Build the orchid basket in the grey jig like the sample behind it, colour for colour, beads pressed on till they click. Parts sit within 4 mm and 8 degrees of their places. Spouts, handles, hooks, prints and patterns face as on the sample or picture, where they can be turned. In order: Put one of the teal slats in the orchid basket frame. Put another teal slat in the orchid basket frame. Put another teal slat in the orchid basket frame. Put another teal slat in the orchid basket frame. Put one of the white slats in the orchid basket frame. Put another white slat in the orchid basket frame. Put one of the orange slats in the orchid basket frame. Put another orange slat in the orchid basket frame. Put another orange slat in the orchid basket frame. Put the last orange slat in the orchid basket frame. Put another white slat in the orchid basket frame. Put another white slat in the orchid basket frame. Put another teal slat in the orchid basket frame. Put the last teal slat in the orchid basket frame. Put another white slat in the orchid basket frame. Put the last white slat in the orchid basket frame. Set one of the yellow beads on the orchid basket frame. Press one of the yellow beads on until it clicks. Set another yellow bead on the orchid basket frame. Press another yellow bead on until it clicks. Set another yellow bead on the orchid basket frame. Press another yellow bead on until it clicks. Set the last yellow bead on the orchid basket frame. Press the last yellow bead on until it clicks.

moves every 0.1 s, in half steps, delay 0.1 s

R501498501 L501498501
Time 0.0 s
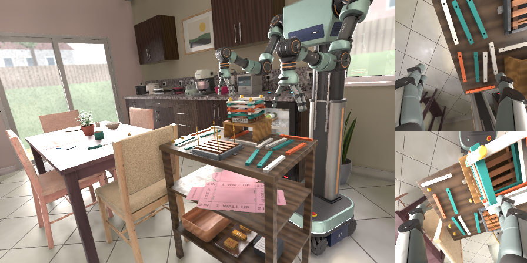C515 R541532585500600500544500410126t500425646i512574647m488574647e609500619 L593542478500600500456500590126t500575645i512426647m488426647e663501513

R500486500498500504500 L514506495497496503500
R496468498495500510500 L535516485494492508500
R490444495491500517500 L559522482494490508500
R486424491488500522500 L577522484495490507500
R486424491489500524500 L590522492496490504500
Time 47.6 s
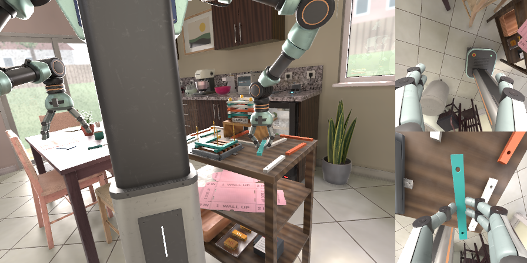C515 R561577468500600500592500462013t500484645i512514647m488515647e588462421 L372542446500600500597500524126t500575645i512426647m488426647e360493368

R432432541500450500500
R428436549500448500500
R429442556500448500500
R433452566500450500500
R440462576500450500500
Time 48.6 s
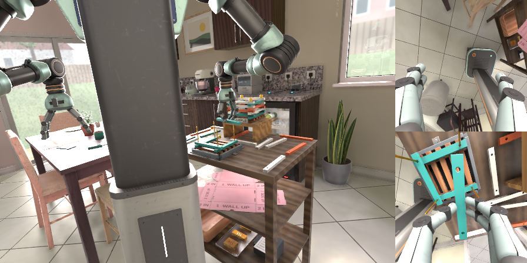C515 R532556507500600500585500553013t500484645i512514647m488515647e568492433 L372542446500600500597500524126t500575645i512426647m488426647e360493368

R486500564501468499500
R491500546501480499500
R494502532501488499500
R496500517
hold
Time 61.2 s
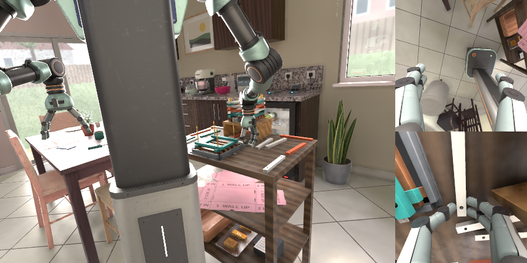C515 R560593515500600500582500557017t500483645i512517646m488517646e558499443 L372542446500600500597500524126t500575645i512426647m488426647e360493368

Rt500504500i500496500m500496500
Rt500499501i500501501m500500501
Rt500503499i500498499m500499499
Rt500508497i500494498m500495498
Rt500511495i500491497m500492497
Ri500492497
Rt500511496i500491497m500491497
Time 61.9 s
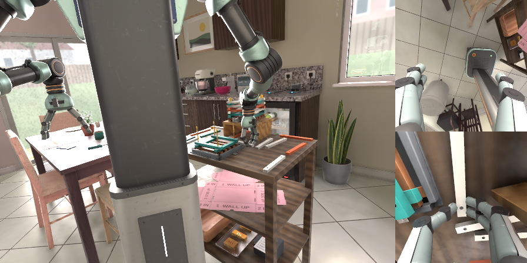C515 R560593515500600500582500557014t500485645i512515646m488516646e558499444 L372542446500600500597500524126t500575645i512426647m488426647e360493368

Rt500510496
hold
hold
R500478497
R500458497500498500500
R500458497500492500500
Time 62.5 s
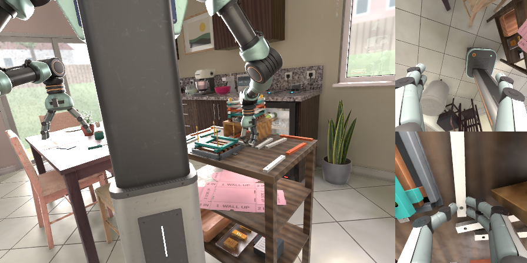C515 R560591515500600500582500557013t500485645i512515646m488515646e559498443 L372542446500600500597500524126t500575645i512426647m488426647e360493368

R499464499500482500500
R499462499500472500500
R500452500500464500500
R499446499500458500500
R499440499500454500500
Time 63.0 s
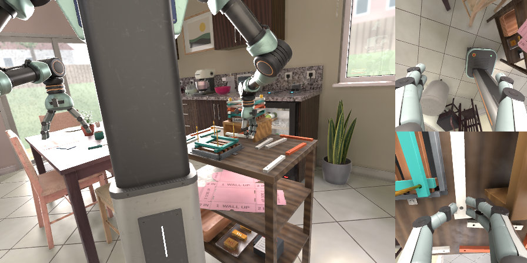C515 R560580515500600500569500572013t500485645i512515646m488515646e566493441 L372542446500600500597500524126t500575645i512426647m488426647e360493368

R497436497500450500500
R494436497500450500500
R493436498499450501500
R493436498499450501500
R490438498500452500500
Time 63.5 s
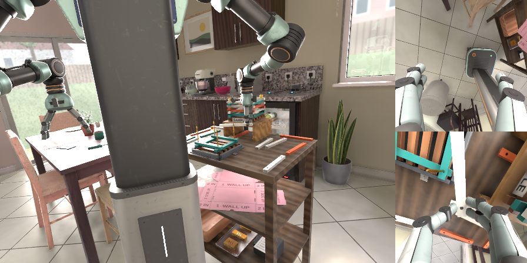C515 R559563514500600500529500596013t500485645i512515646m488515646e577481441 L372542446500600500597500524126t500575645i512426647m488426647e360493368

R486438496500452500500
R479440498499450501500
R470446497500452503500
R459456494501452501500
R448470490500450500500
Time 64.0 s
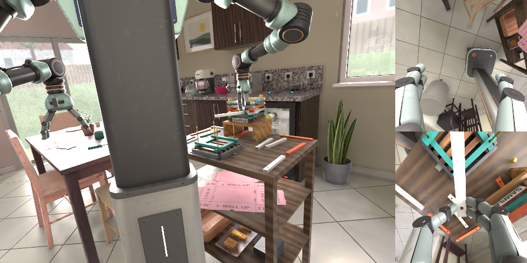C515 R554547514500600500484500599013t500485645i512515646m488515646e586466445 L372542446500600500597500524126t500575645i512426647m488426647e360493368

R447492486500452500500
R450512481500454500500
R463528483500456500500
R477536486500462500500
R489534491500470500500
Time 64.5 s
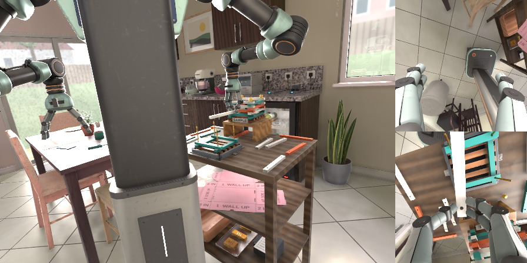C515 R541547511500600500442500581013t500485645i512515646m488515646e579479441 L372542446500600500597500524126t500575645i512426647m488426647e360493368

R496526496500478500500
R499514499500488500500
hold
hold
hold
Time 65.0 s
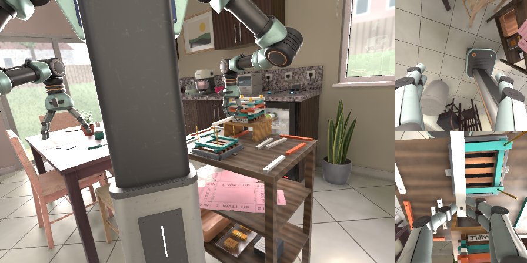C515 R539553510500600500429500570013t500485645i512515646m488515646e573486439 L372542446500600500597500524126t500575645i512426647m488426647e360493368

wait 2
R500502497
R500506497
R500508497
R501508499501500499500
R501508499
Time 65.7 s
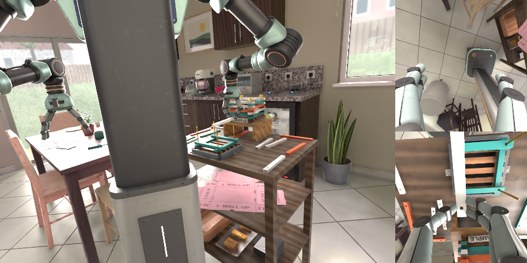C515 R539554510500600500429500570013t500485645i512515646m488515646e573487438 L372542446500600500597500524126t500575645i512426647m488426647e360493368

R500510497
R499510499501500499500
R499508499
R500508497
R500510497
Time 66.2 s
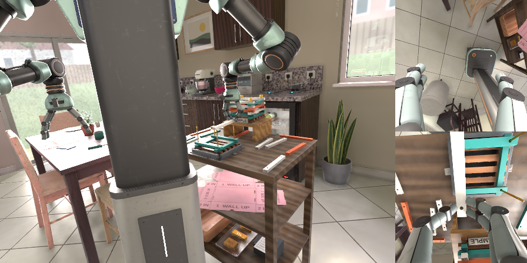C515 R539557510501600501429500570013t500485645i512515646m488515646e571489437 L372542446500600500597500524126t500575645i512426647m488426647e360493368

R500510497
R500508500
hold
hold
hold
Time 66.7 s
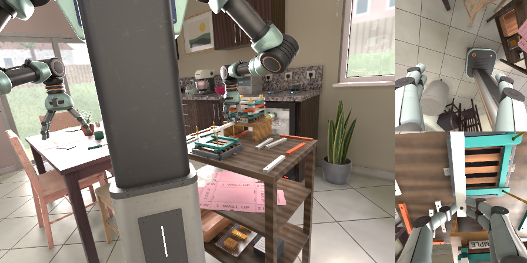C515 R540560510501600501429500570013t500485645i512515646m488515646e569491436 L372542446500600500597500524126t500575645i512426647m488426647e360493368

R500526497
R500554497
R499568499
R499566499
R500554497
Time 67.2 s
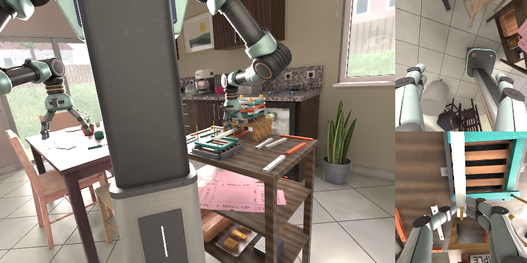C515 R539572510501600501429500570013t500485645i512515646m488515646e562496435 L372542446500600500597500524126t500575645i512426647m488426647e360493368

R500534497t500507498i500493498m500493498
R500518497t500502499i500497499m500498499
R499508499t500499500i500501500m500501500
R500502500t500498500i500502500m500502500
Rt500497500i500504500m500503500
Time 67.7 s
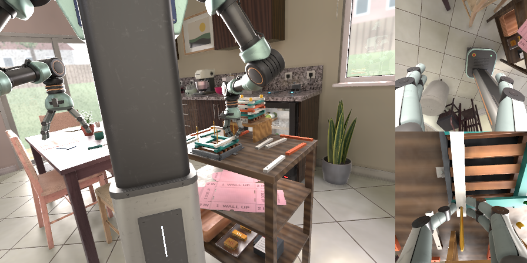C515 R539579510501600501429500570016t500483645i512516647m488516646e556500434 L372542446500600500597500524126t500575645i512426647m488426647e360493368

Rt500497500i500504500m500504500
Rt500497500
Rt500497500i500502500
R500496497
R500478497i500501500m500501500
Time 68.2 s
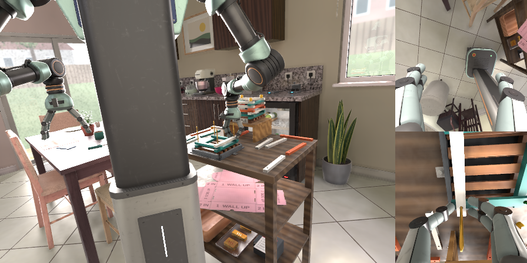C515 R539579510501600501429500570025t500479645i512520647m488520646e556501434 L372542446500600500597500524126t500575645i512426647m488426647e360493368

R503460500t500499500
R512448510
R526448525t500503500i500497500m500497500
R548464538t500503499i500497499m500498499
R569482543t500502500i500498500m500498500
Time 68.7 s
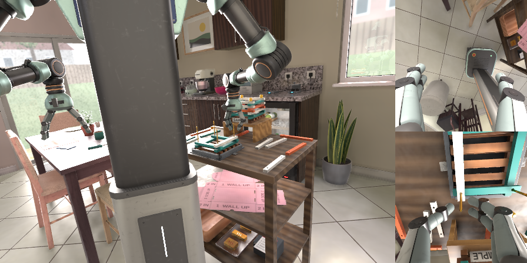C515 R543568514501600501429500570024t500479645i512520647m488520646e563496437 L372542446500600500597500524126t500575645i512426647m488426647e360493368

R584490521499498501500t500503499i500497499m500498499
R591494493499496501500t500500501i500499501m500499501
R592502473499496501500t500503500i500498500m500498500
R582516466t500499501i500501501m500500501
R565544471501498501500i500501500
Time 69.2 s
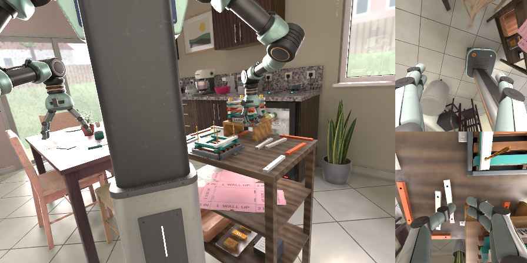C515 R567568515500600500427500569019t500482645i512517647m488518646e576482442 L372542446500600500597500524126t500575645i512426647m488426647e359493368

R543566479i500501500
R522566488
R507550496
R500526497
hold
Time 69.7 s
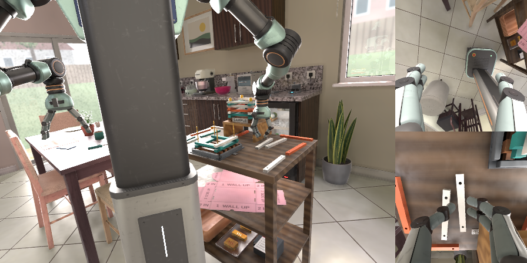C515 R575583511499600500427499568021t500481646i512518647m488518647e573486441 L372542446500600500597500524126t500575645i512426647m488426647e359493368

R500498497
hold
R499500499
R499516499
R499530499
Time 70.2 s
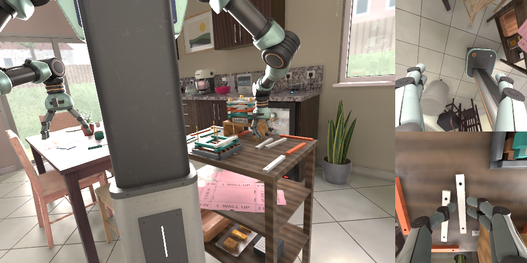C515 R575583511500600500427500568021t500481646i512518647m488518647e572487441 L372542446500600500597500524126t500575645i512426647m488426647e360493368

R497534500
R497530500
R499524499
R501516499t500505500i500496500m500495500
R500508500i500495500
